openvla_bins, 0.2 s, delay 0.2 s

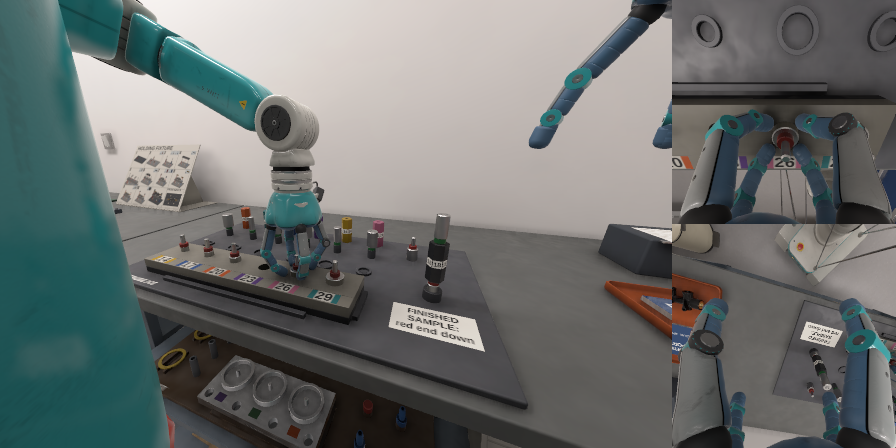R 231 -62 148, 0 95 30, -64 -23 73, 126, tips 0 -73 123, 72 0 123, 0 72 123, -72 0 123. L -64 70 370, 0 96 29, 91 -12 40, 32, tips 0 24 122, 22 0 122, 0 -22 122, -22 0 122. Base. Head 50 18. Camera 1079, 0 -95 -30

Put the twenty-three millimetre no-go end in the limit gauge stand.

128 128 128 128 128 128 255 128 128 128 128 128 128 128 128 128 128 128 128 138 107 126 128 128 128 101 128 128 128 128 128 128 128 128 128 128 128 128 128 128 128 128 128
